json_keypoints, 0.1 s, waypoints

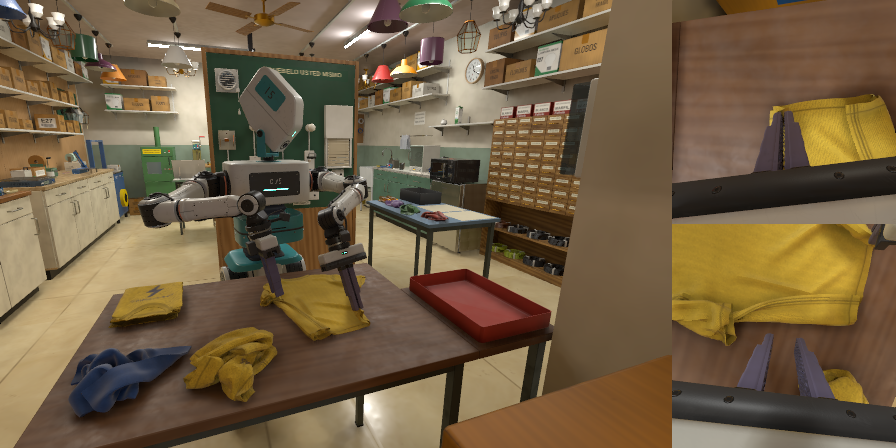R 532 -146 894, 12 19 -97, 99 -3 12, 31. L 669 41 859, 41 10 -91, -3 -99 -13, 4. Base. Camera 1383 -437 1306, -84 48 -24, 50 87 0
{"right": {"points": [517.7, -168.5, 1010.6, 506.7, -145.1, 890.7, 557.5, -146.6, 896.6]}, "left": {"points": [619.9, 28.5, 968.1, 668.6, 29.4, 857.8, 669.4, 52.7, 860.8]}, "base": [0.0, 0.0, 0.000]}

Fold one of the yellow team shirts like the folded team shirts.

{"right": {"points": [497.7, -173.4, 1012.7, 484.9, -150.0, 892.6, 538.7, -151.5, 898.8]}, "left": {"points": [616.3, 19.5, 964.1, 666.5, 22.3, 854.4, 667.0, 48.1, 858.4]}}
